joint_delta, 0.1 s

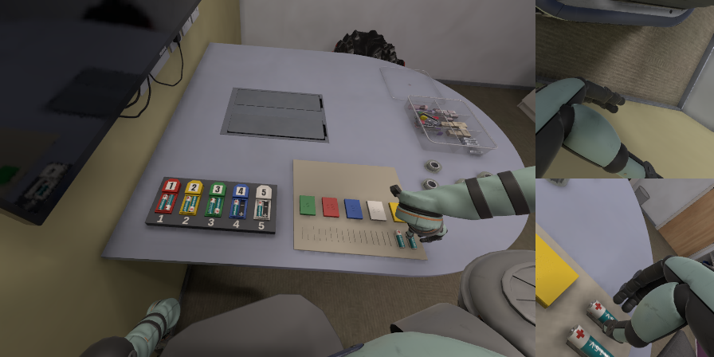R joints 70 102 -115 133 -161 96 -36, 221 -495 787, -2 -4 -100, -33 -94 4, 19, tips 12 23 104, 18 55 105, 3 55 105. L joints 24 1 -1 11 11 -89 1, 109 304 469, -80 60 -5, 8 19 98, 81, tips 13 10 103, 18 -89 104, 3 -90 105. Torso joints 214. Base. Head -17 46. Camera 150 -26 1326, 54 -20 -81, -29 -96 5

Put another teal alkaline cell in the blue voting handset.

R497496500498500497504501t500500500i500501500m501500499 B500500500
